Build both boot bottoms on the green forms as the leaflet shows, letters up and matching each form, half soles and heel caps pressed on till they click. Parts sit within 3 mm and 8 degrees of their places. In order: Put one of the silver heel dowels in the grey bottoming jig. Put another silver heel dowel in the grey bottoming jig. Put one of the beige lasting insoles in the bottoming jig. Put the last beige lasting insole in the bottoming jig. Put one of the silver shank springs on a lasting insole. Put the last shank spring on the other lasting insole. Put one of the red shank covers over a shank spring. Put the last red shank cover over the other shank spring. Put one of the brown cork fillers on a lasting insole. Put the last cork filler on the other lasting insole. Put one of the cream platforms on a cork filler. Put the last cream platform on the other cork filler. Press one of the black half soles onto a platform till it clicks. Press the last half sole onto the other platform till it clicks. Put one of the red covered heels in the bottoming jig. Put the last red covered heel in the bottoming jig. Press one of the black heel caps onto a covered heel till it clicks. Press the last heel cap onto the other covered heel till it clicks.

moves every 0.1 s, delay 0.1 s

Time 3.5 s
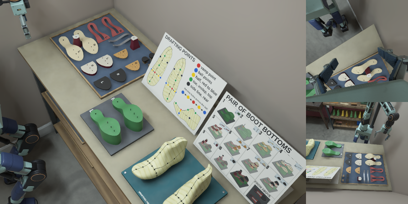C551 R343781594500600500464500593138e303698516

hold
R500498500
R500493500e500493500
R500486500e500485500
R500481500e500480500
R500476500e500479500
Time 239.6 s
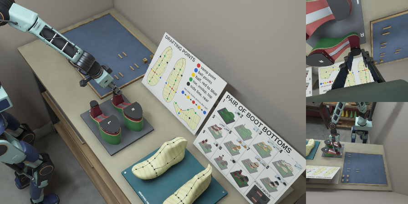C551 R461800510535589528439499579033e370680495

R500510500
hold
hold
R500508500500500501500
R500505500
R500502500
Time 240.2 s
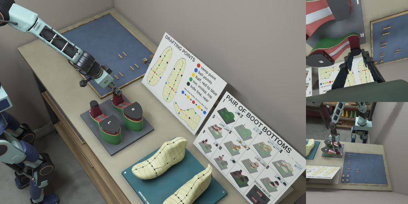C551 R461800510535589528439499579033e370680495

R500500500
R500498500
R500497500
R500496500
hold
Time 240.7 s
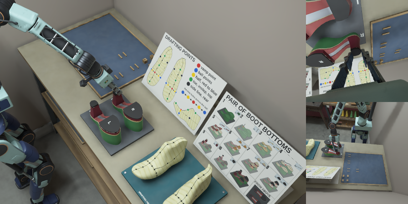C551 R461800510535589528439499579033e370679495

hold
R500496500500500500510
hold
hold
hold
hold
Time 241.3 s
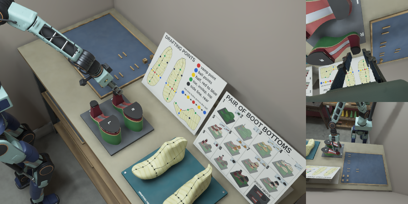C551 R461799510535589528439499580043e369679496

hold
hold
hold
R500494500
R500485500
R498476499
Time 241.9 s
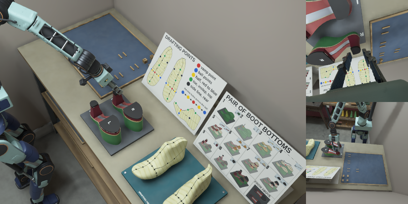C551 R461797510535589528439499579043e369679496

R496471497
R492464494
R487460490500500500540
R480459485500500500540
R475464482500500501540
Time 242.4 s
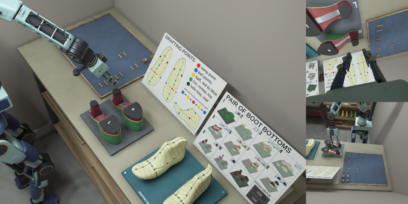C551 R456779506536589528439500580048e358672497

R472471479500500501537
R472479479
R475489482
R479496484
R485503489
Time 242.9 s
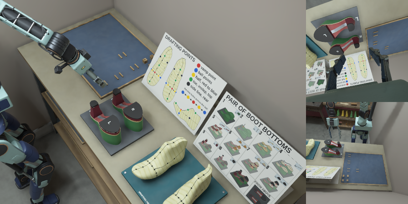C551 R442767496535589527440499580090e342665495

R491507493
R496505497
R499502499
hold
hold
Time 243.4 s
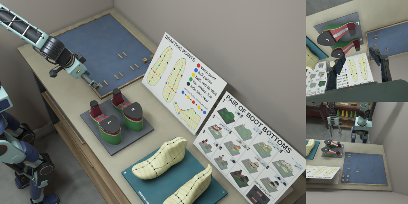C551 R439769493535590528440499580090e339664495

hold
hold
hold
hold
hold
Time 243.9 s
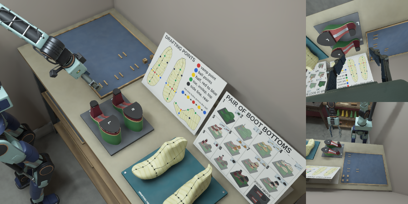C551 R439769493535590528439499580090e340664495

done
